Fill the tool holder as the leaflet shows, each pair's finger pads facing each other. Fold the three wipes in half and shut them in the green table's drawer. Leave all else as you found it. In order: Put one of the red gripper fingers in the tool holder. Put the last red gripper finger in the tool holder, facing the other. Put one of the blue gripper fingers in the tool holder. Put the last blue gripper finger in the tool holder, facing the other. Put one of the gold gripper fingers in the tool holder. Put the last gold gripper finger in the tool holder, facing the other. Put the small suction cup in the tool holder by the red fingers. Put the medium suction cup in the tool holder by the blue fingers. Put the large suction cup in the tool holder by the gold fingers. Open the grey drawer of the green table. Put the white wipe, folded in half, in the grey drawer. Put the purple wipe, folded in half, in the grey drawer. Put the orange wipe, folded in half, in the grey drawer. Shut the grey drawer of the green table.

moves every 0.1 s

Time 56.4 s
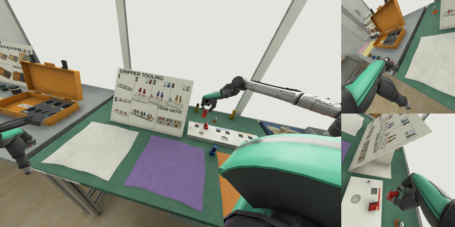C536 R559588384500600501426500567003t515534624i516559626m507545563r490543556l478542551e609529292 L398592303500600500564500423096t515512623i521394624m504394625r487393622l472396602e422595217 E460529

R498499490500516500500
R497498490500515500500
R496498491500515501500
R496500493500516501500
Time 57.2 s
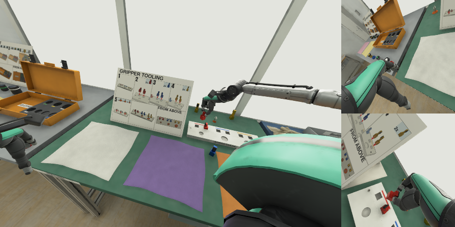C536 R556588377500600500465500594003t515534624i516559626m507545563r490543556l478542551e610518286 L398592303500600500564500423096t515512623i521394624m504394625r487393622l472396602e422595216 E460529

R495501494500515500500
R496501495500515500500
R496501495500516500500
R496501495500516500500
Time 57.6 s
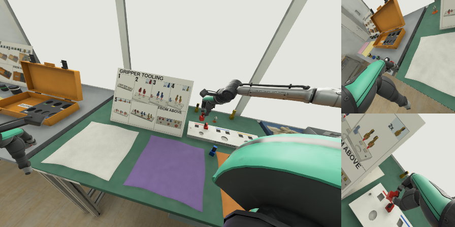C536 R555588375500600500488500599003t515534624i516559626m507545563r490543556l478542551e609517286 L398592303500600500564500423096t515512623i521394624m504394625r487393622l472396602e422595216 E460529

R495501495500516500500
R494503496500516500500
R492506498501516500500
R490510500502516501500
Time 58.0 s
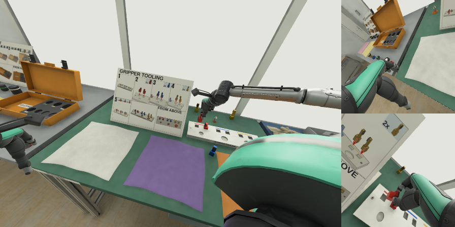C536 R553589374500600501509499600003t515534624i516559626m507545563r490543556l478542551e608519290 L398592303500600500564500423096t515512623i521394624m504394625r487393622l472396602e422595217 E460529

R491513500502512501500
R495515500501506500500
R499513500
R500506500500501500500
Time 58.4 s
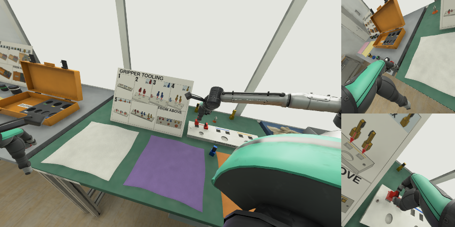C536 R550596374500600503523497597003t515534624i516559626m507545563r490543556l478542551e606522295 L398592302500600500564500423096t515512623i521394624m504394625r487393622l472396602e422595216 E460529

hold
R500499499
hold
R501500500
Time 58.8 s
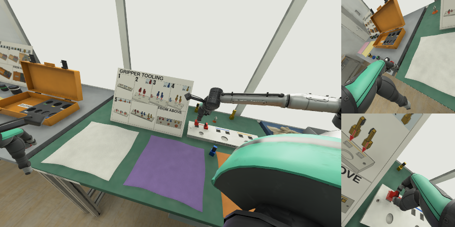C536 R550596374500600503524497597003t515534624i516559626m507545563r490543556l478542551e606522295 L398592303500600500564500423096t515512623i521394624m504394625r487393622l472396602e422595216 E460529

R502501500500500501500
R503502499501500502500
R504503499502500502500
R504503499502500503500
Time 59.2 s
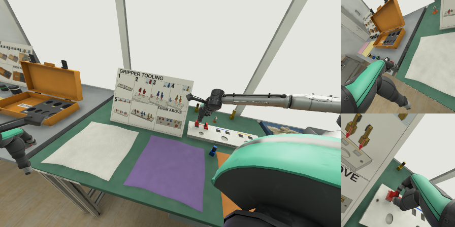C536 R551597374498600504524496597003t515534624i516559626m507545563r490543556l478542551e607521294 L398592303500600500564500423096t515512623i521394624m504394625r487393622l472396602e422595216 E460529

R505504498502500503500
R504503499
R502504499
hold
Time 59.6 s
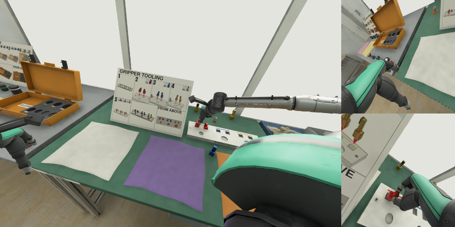C536 R552599374495600506524495597003t515534624i516559626m507545563r490543556l478542551e607520292 L398592303500600500564500423096t515512623i521394624m504394625r487393622l472396602e422595217 E460529

hold
hold
R499499500500501501500
R499499501501502501500
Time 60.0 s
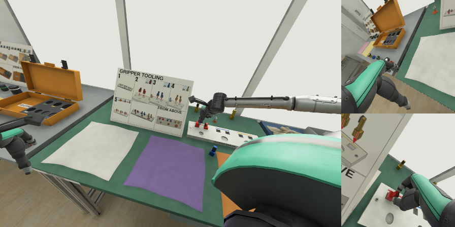C536 R552599374494600506525495597003t515534624i516559626m507545563r490543556l478542551e607520292 L398592303500600500564500423096t515512623i521394624m504394625r487393622l472396602e422595217 E460529

R499500501
hold
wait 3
R501499499
R501499499499499500500
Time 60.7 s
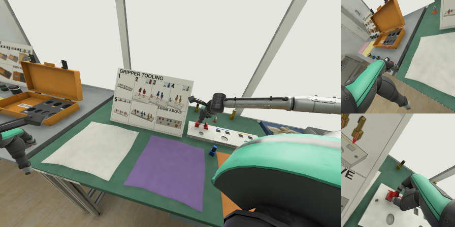C536 R552599374494600507526495596003t515534624i516559626m507545563r490543556l478542551e607521292 L398592303500600500564500423096t515512623i521394624m504394625r487393622l472396602e422595216 E460529

hold
hold
R500500500t502516495i503483493
R500501500
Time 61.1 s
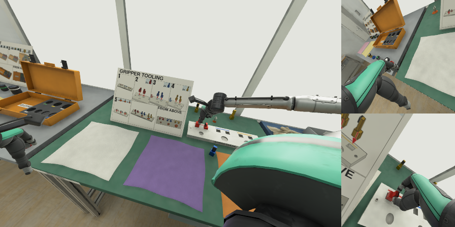C536 R552599374494600506525496597003t515534624i516559626m507545563r490543556l478542551e607520292 L398592303500600500564500423096t515512623i521394624m504394625r487393622l472396602e422595216 E460529

R500503500
R500504500
R500504500
R500504500
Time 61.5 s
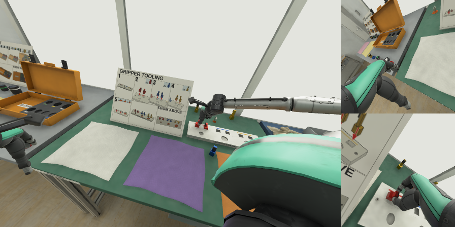C536 R552601374494600506525496597003t515533624i516558625m507545563r490543556l478542551e607521293 L398592303500600500564500423096t515512623i521394624m504394625r487393622l472396602e422595216 E460529

R500504500
R500504500
R500503500
R500502500
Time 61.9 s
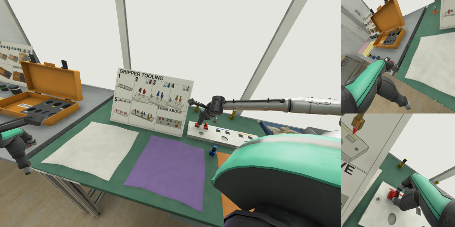C536 R552603374494600506525496597003t515533624i516558625m507545563r490543556l478542551e607522294 L398592303500600500564500423096t515512623i521394624m504394625r487393622l472396602e422595216 E460529

hold
hold
hold
Rt501509497i501492497
Rt499500500i500499500
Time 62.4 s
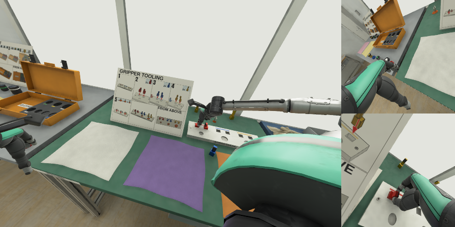C536 R552603374494600506525496597004t515533624i516559625m507545563r490543556l478542551e607522294 L398592303500600500564500423096t515512623i521394624m504394625r487393622l472396602e422595216 E460529

Rt500499500i500501500
Rt500498500i500501500
Rt501498500i500502500
Rt501498500i500502500
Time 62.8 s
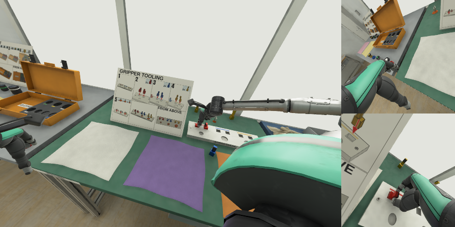C536 R552603374494600506525496597008t515530625i516561626m507545563r490543556l478542551e607522294 L398592303500600500564500423096t515512623i521394624m504394625r487393622l472396602e422595216 E460529

Rt500494500i499507500m500498503r500498503l500499503
Rt499495500m500497505r500499503
Rm500499507r500498506l501498506
Rt500499500i500502500l500499504
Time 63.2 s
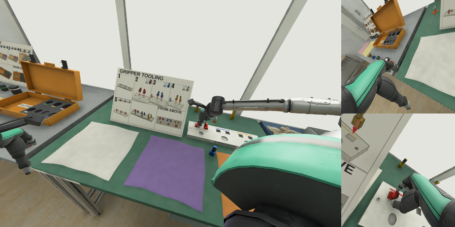C536 R552603374494600506525496597015t515525625i515568626m507543569r490541561l478540555e607522294 L398592303500600500564500423096t515512623i521394624m504394625r487393622l472396602e422595216 E460529

Rm499500504r500500504l500500503
Rm499500502r500500502l500500502
Rm500500502r500500502
Rm500500502
Rr500500502l501500501
Rm500501502r500499501
Rr500499501
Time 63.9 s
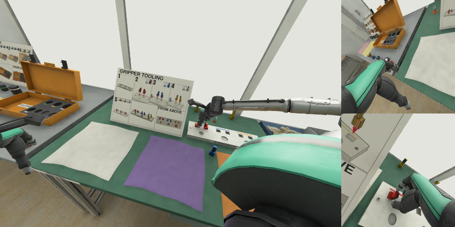C536 R552603374494600506525496597016t515525625i515568626m506543573r490541566l479540559e607522294 L398592303500600500564500423096t515512623i521394624m504394625r487393622l472396602e422595216 E460529

R500495500t500496500i500504500l500499501
R500488500
R501481498500499500500t500497500e504497491
R502477494500496501500
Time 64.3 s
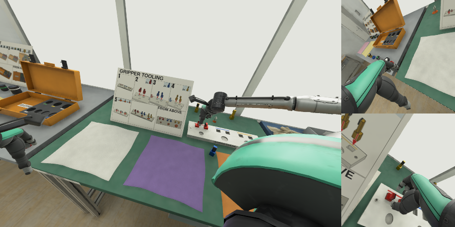C536 R552597373494600506524496597021t515521625i515572626m507544574r490540566l479539560e608521292 L398592302500600500564500423096t515512623i521394624m504394625r487393622l472396602e422595216 E460529

R503480490500492501500
R504487486499488500500
R505493483498485500500
R506494483498485501500
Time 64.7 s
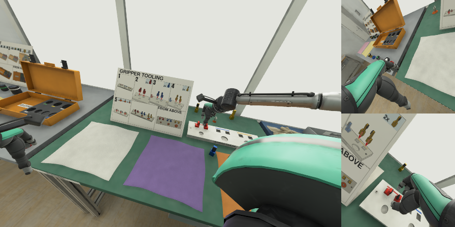C536 R554593368493600504508497600021t515521625i515572626m507544574r490540566l479539560e610515283 L398592303500600500564500423096t515512623i521394624m504394625r487393622l472396602e422595217 E460529

R506494482499485501500
R506494482499485501500
R505494482498485501500
R506494483498485500500
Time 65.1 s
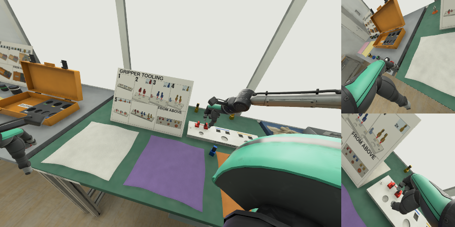C536 R556590360491600500486499599021t515521625i515572626m507544574r490540566l479539560e610508273 L398592303500600500564500423096t515512623i521394624m504394625r487393622l472396602e422595217 E460529

R505496483498485501500
R505498482498485501500
R504501481499485501500
R504503480499485502500
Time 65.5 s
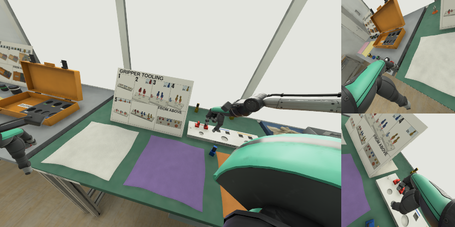C536 R558590351490599496462500592021t515521625i515572626m507544574r490540566l479539560e611507265 L398592303500600500564500423096t515512623i521394624m504394625r487393622l472396602e422595217 E460529

R504503480498484502500
R503503480498484502500
R503503480498485502500
R503503480499485501500
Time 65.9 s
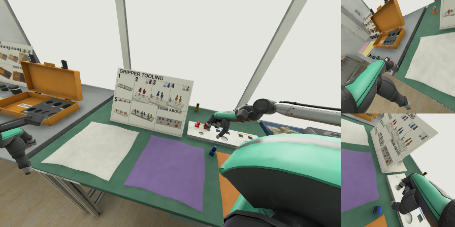C536 R559591343489599492444500583021t515521625i515572626m507544574r490540566l479539560e615516257 L398592303500600500564500423096t515512623i521394624m504394625r487393622l472396602e422595216 E460529

R503503480499485501500
R503503480498484502500
R503503480498484502500
R502504481498485502500
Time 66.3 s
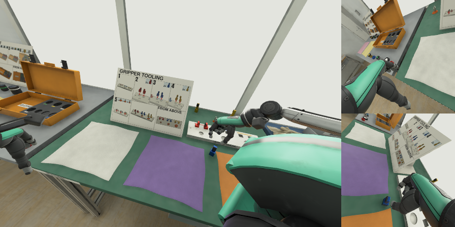C536 R561592334489599488425499566021t515521625i515572626m507544574r490540566l479539560e616524251 L398592303500600500564500423096t515512623i521394624m504394625r487393622l472396602e422595217 E460529

R501505484499487501500
R500505488499490500500
R500504493499493500500
hold
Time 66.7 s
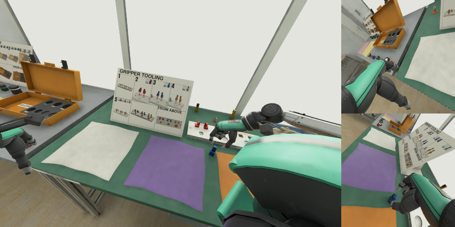C536 R561594329490598485417499555021t515521625i515572626m507544574r490540566l479539560e617527250 L398592303500600500564500423096t515512623i521394624m504394625r487393622l472396602e422595217 E460529

hold
hold
R499502501
R499505502
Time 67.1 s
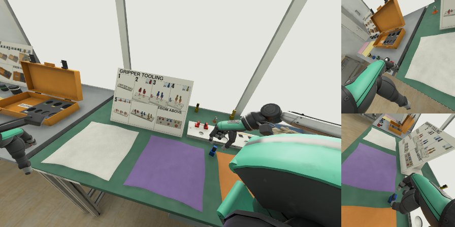C536 R561595330490598485416500555021t515521625i515572626m507544574r490540566l479539560e617528250 L398592303500600500564500423096t515512623i521394624m504394625r487393622l472396602e422595217 E460529

R498508504500501499500
R498510505
R498511503
R500512501
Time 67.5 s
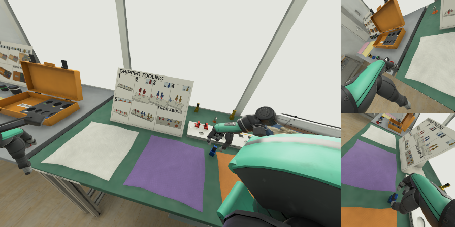C536 R560599331490598485417500556021t515521625i515572626m507544574r490540566l479539560e617528253 L398592303500600500564500423096t515512623i521394624m504394625r487393622l472396602e422595216 E460529

R500510500
R500507500
R500503500
hold
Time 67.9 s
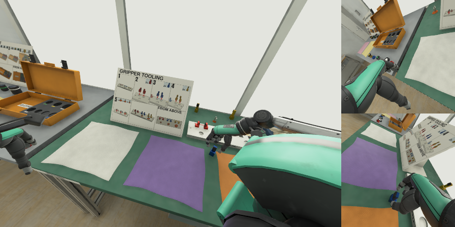C536 R560602331490598485417500556021t515521625i515572626m507544574r490540566l479539560e617528254 L398592303500600500564500423096t515512623i521394624m504394625r487393622l472396602e422595216 E460529

hold
Rt500504500i500497500
Rt500506500i500494500
Rt500506500
Rt500505500i500494500
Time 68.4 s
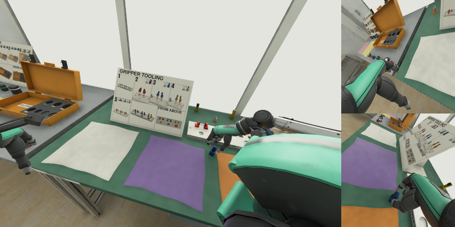C536 R560602331490598485417500556014t515526625i515568626m507543574r490540566l479539560e617528254 L398592303500600500564500423096t515512623i521394624m504394625r487393622l472396602e422595217 E460529

Rt500505500i500494500
Rt500505500i500494500
Rt500505500i501494500
Rt500505500i501494500
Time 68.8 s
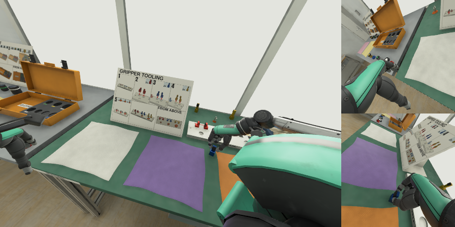C536 R560602331490598485417500556006t515532625i516561626m507544574r490540566l479539560e617528254 L398592303500600500564500423096t515512623i521394624m504394625r487393622l472396602e422595217 E460529

Rt500501500i500497500
Rt501507497i501493497m500500499r500500499l500500499
Rt501514495i502487495m500500497r500500497l501500497
Rt502519493i503483493
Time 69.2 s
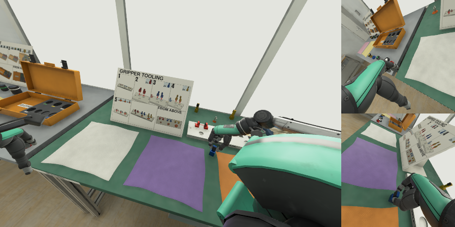C536 R560602331490598485417500556003t515533624i516559625m507544572r490540564l479539558e617528254 L398592303500600500564500423096t515512623i521394624m504394625r487393622l472396602e422595216 E460529

Rt502517494m500500497r500500497l501501497
Rm500500497r500500497l501501497
Rm500500497
Rm500500497r500500497l500500498
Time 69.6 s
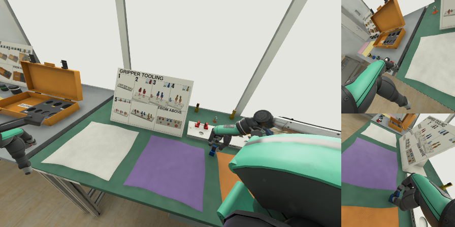C536 R560602331490598485417500556003t515534624i516559625m507544569r490540561l479540555e617528254 L398592303500600500564500423096t515512623i521394624m504394625r487393622l472396602e422595217 E460529

Rm500500497r500500497l500500498
R500498500
R500491500m500500497r500501498l500501498
R501483501
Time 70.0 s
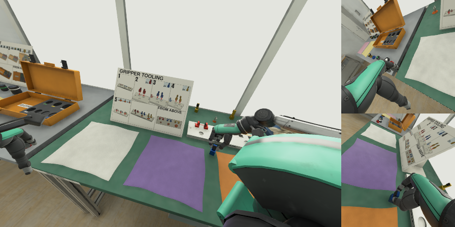C536 R560599331490598485417500556003t515534624i516559625m507544566r490540558l479540552e617528254 L398592303500600500564500423096t515512623i521394624m504394625r487393622l472396602e422595216 E460529

R505479505501505500500m500500497
R510478510501510500500m500501498r499501499l500501499
R514481513500514500500
R516486515500515500500
